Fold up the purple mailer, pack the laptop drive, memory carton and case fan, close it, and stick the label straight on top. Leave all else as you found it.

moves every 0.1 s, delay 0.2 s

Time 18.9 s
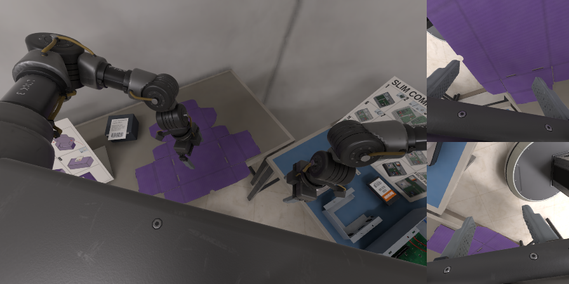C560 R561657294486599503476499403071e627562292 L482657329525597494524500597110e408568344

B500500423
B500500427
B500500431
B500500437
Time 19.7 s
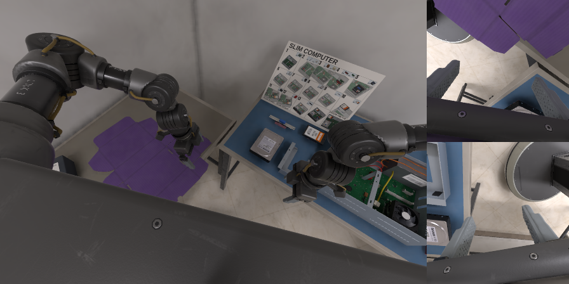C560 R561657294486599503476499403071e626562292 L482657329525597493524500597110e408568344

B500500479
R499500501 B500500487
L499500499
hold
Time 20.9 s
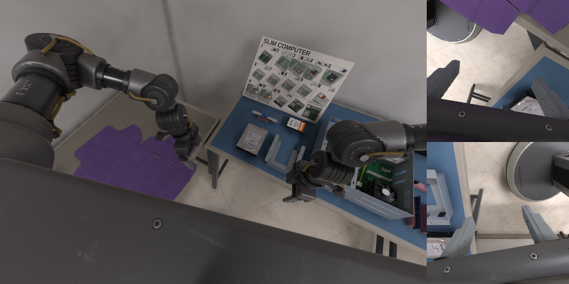C560 R561657294486599503476499403071e626563293 L482657329525597494524500597110e408568344

B503500539
R499500501 L498500500 B504500547
B504500554
R499500500 B505500561
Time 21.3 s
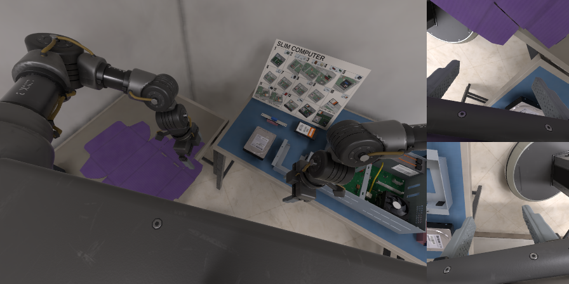C560 R561657294486599503476499403071e626563292 L482657329525597494524500597110e408568344

B506500567
B507500571
R499500501 B507500578
L499500500 B507501580
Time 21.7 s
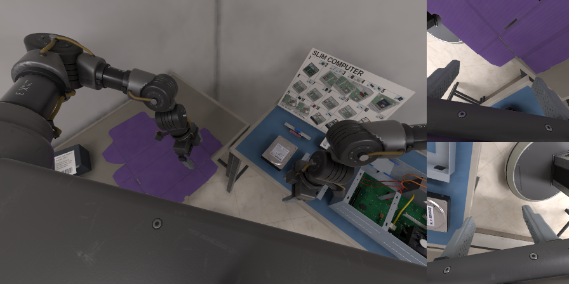C560 R561657294486599503476499403071e626563293 L481657329525597494524500597110e408568344

R499499500 B507501583
B507501584
B507501584
B507501584
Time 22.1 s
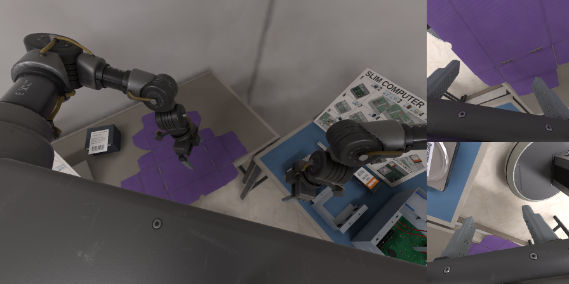C560 R561657294486599503476499403071e626563293 L481657328525597493524500597110e407568344

B507501582
B507501578
B507501575
B506501571
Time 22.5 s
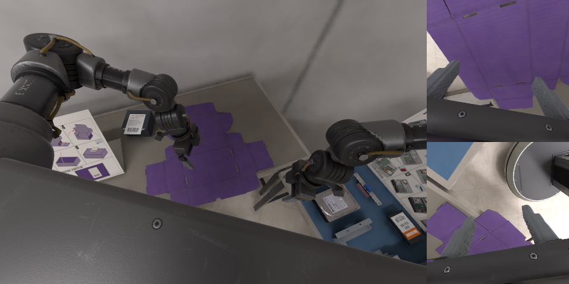C560 R561657294486599503476499403071e626563293 L481657328525597493524500597110e408568344

B505501565
B505501559
B504501551
L501500500 B504500543
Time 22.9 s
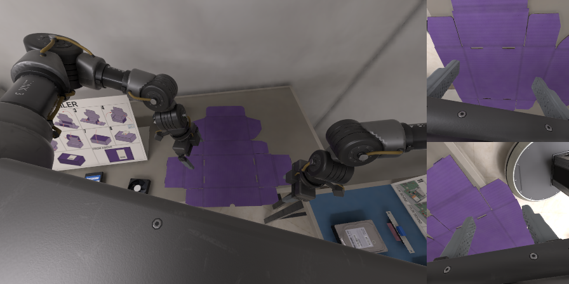C560 R561657294486599503476499403071e626563293 L481657328525597493524500597110e408568344

R501500499 B503500535
B502500527
B501500517
R501500498 L501499499 B501500508
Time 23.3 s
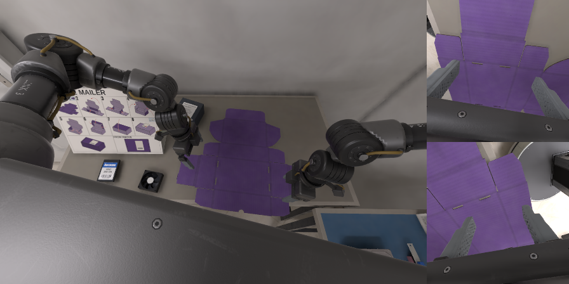C560 R561657294486599503476499403071e626562293 L482657329525597494524500597110e408568344

hold
hold
L501500500
hold
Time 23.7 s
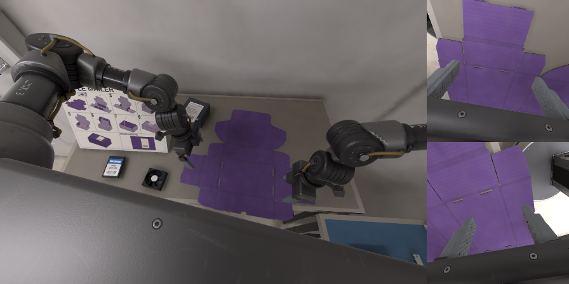C560 R561657294486599503476499403071e627563293 L482657329525597494524500597110e408568344

hold
R479506499500499499500 L520506498500499499487
R459513499501499497500 L540513497500499498473
R447519500501498495500 L554518497499499497500
